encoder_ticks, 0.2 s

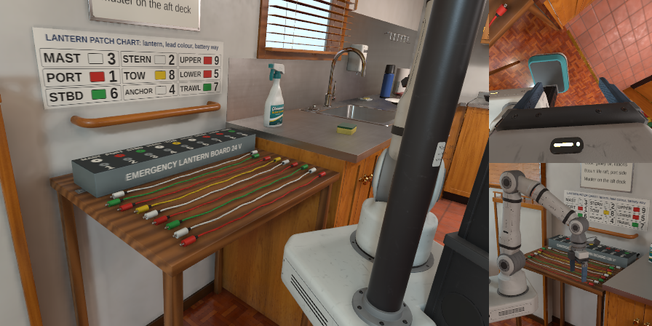R joints 50 0 122 0 58 -50, 298 -284 181, 0 0 -100, 0 -100 0, 110. Torso joints 440. Base. Camera -376 521 392, 88 -35 -33, -35 -93 6
2616,2048,3440,2046,2704,1481,110,440,0,0,2048

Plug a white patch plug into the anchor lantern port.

2616,2045,3436,2046,2710,1481,110,415,0,0,2048
